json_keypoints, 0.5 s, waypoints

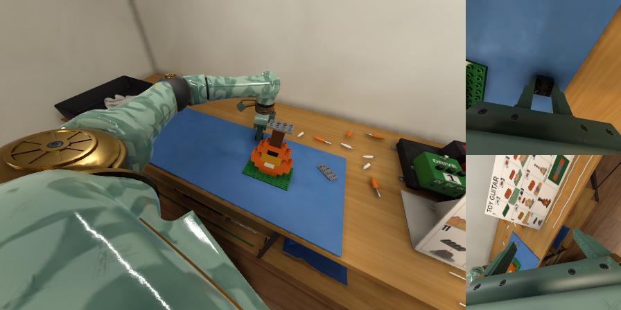R 386 -378 298, 64 19 -74, -36 -78 -51, 110. L 581 344 28, 1 0 -100, 86 51 0, 31. Base. Head 47 49. Camera 164 57 467, 44 48 -76, 74 -68 0
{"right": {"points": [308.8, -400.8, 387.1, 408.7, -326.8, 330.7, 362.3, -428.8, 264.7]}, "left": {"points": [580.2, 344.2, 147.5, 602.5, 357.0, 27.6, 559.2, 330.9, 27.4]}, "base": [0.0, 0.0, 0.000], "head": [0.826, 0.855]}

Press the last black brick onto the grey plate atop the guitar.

{"right": {"points": [308.7, -400.7, 387.1, 408.6, -326.7, 330.7, 362.3, -428.7, 264.7]}, "left": {"points": [578.4, 341.2, 187.9, 587.6, 346.1, 68.0, 570.3, 336.0, 67.9]}}
